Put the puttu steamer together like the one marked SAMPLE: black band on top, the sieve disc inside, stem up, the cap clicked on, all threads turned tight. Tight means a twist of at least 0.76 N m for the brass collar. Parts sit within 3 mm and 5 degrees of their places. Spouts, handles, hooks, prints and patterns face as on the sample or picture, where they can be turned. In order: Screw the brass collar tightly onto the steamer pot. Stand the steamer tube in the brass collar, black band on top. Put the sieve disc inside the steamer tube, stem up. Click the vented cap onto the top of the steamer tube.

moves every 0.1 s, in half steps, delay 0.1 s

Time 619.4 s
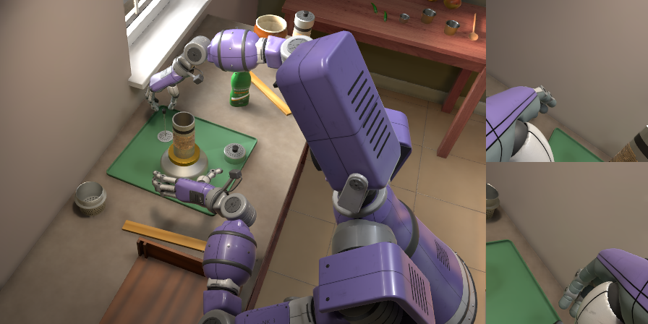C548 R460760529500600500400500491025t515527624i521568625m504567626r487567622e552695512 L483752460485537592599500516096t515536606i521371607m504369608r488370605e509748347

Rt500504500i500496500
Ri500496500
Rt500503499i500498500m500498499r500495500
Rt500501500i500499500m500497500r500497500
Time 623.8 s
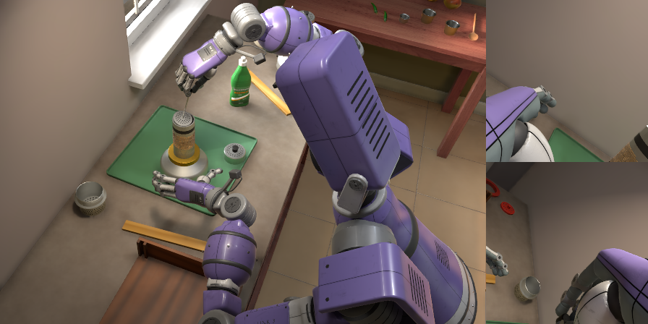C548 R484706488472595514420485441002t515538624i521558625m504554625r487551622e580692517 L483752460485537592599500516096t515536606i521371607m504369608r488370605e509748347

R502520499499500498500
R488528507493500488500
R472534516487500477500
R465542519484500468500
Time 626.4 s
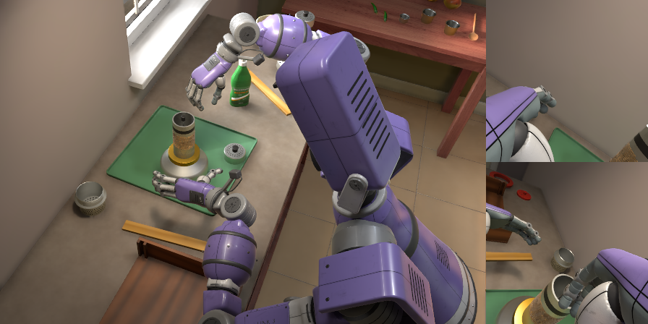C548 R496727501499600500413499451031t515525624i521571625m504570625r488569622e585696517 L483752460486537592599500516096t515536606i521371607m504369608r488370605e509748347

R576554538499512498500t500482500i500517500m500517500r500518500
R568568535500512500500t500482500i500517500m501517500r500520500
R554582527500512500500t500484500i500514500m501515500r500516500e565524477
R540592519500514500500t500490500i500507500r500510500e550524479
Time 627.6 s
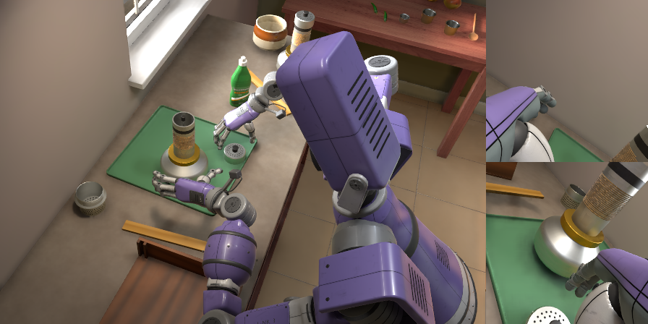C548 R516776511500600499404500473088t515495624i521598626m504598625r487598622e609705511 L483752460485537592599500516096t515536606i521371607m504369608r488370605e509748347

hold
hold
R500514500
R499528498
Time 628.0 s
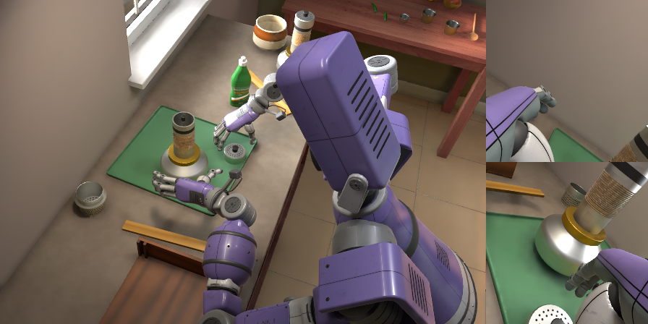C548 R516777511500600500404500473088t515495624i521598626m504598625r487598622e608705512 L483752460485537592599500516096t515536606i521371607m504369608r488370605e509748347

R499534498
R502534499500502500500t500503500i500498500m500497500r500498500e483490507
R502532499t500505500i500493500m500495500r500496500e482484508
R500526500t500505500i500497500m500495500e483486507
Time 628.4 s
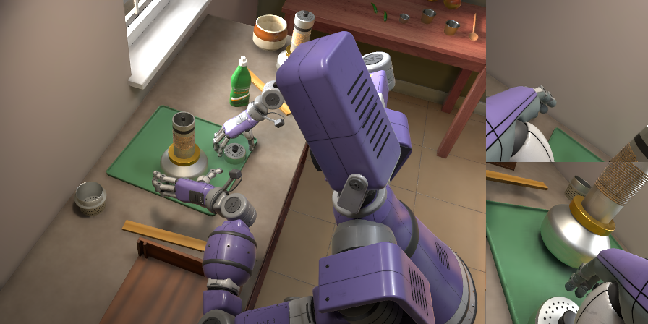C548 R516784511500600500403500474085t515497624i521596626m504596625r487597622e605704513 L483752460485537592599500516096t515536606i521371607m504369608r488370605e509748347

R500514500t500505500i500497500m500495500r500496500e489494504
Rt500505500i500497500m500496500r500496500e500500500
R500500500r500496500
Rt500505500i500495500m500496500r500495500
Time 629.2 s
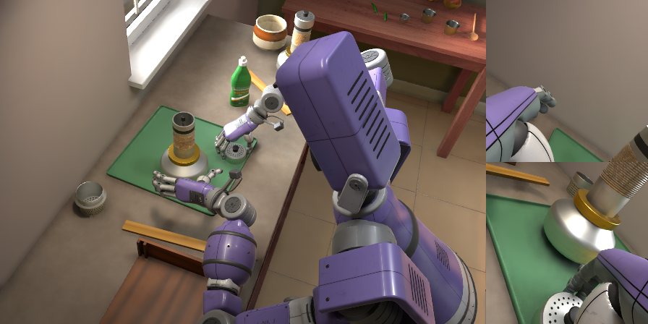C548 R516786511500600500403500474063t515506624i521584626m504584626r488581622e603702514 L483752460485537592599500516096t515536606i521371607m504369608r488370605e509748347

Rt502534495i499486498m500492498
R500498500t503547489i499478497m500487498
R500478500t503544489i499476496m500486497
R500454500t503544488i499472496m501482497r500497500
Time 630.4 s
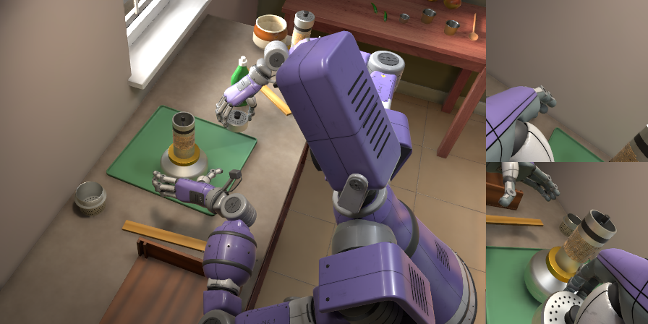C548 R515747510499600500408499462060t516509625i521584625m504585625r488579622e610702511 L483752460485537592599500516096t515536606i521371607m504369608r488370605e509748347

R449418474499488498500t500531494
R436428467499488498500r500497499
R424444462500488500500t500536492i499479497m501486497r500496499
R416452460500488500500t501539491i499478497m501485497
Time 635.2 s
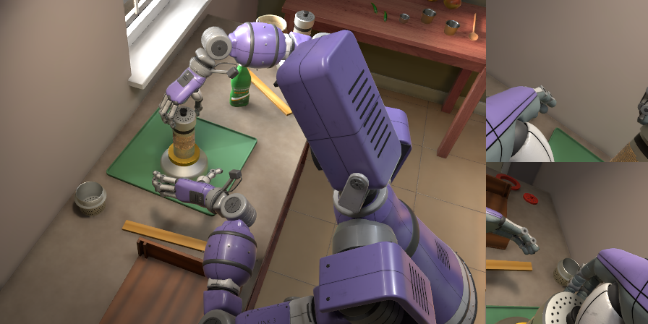C548 R478734491499600500418500442064t514506624i521584625m504585625r487579622e569695517 L483752460485537592599500516096t515536606i521371607m504369608r488370605e509748347

Rt500495500i500505500m500505500r500508500
Rt501492500i500511500m501512500r500515500
Rt501491500i500512500m501512500r500516500
Rm500507500
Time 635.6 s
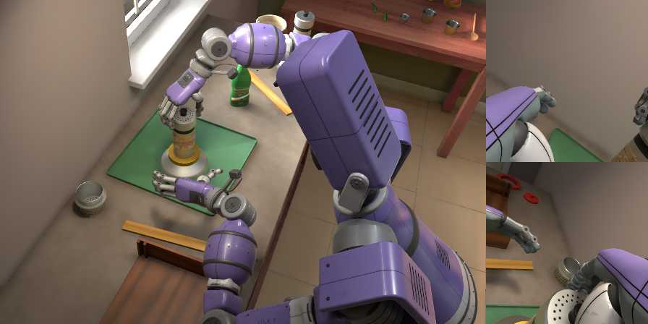C548 R479734491500600500418500442076t514501624i521591625m504592625r487588622e569695517 L483752460485537592599500516096t515536606i521371607m504369608r488370605e509748347

hold
hold
R500496500
R500476500t500501500
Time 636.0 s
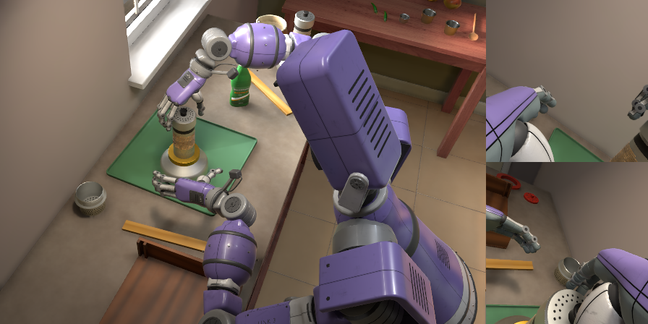C548 R479734491500600500418500442089t515494624i521599625m504599625r487598622e569695517 L483752460485537592599500516096t515536606i521371607m504369608r488370605e509748347

R501450502
R510430513
R519422530
R536438556
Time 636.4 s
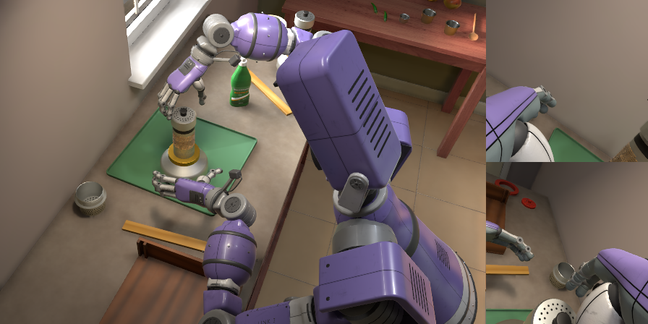C548 R480723493499600500418500442088t515495624i521599625m504599625r487598622e569693516 L483752460485537592599500516096t515536606i521370607m504369608r488370605e509748347

R546462575
R542482566
R532486549
R516492525
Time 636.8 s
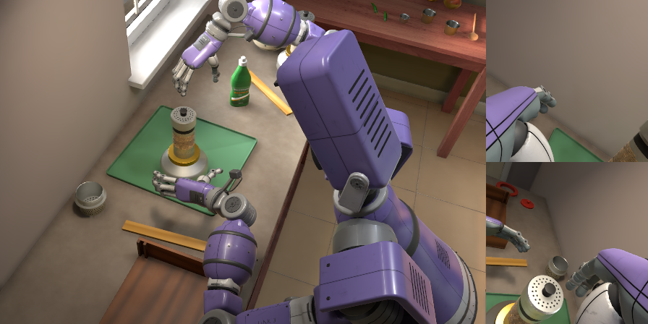C548 R488715507499600500418499442088t515495624i521599625m504599625r487598622e574692517 L483752460485537592599500516096t515536606i521371607m504369608r488370605e509748347

hold
hold
hold
hold
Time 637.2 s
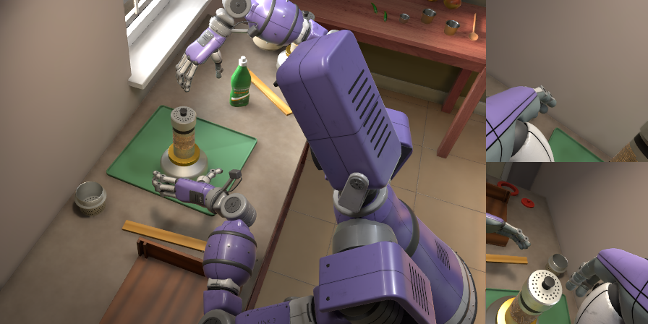C548 R490715509500600500418500442088t515495624i521599625m504599625r487598622e576693517 L483752460485537592599500516096t515536606i521371607m504369608r488370605e509748347

hold
hold
hold
hold
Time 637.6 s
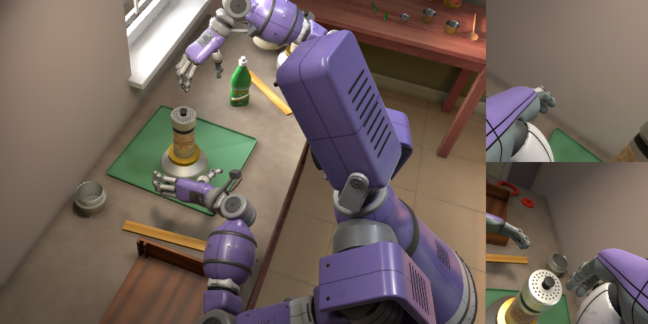C548 R490715509500600500418500442088t515495624i521599625m504599625r487598622e576693517 L483752460485537592599500516096t515536606i521371607m504369608r488370605e509748347

hold
hold
hold
hold
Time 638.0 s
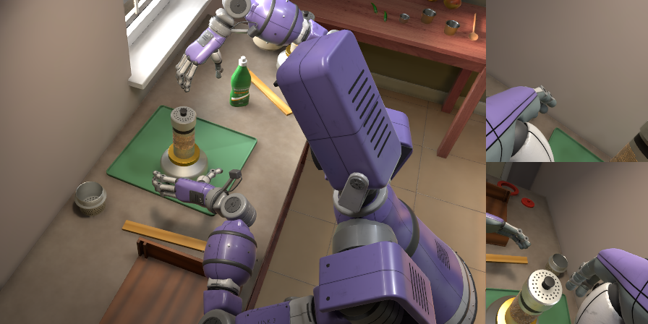C548 R490715509500600500418500442088t515495624i521599625m504599625r487598622e576693517 L483752460485537592599500516096t515536606i521371607m504369608r488370605e509748347

done
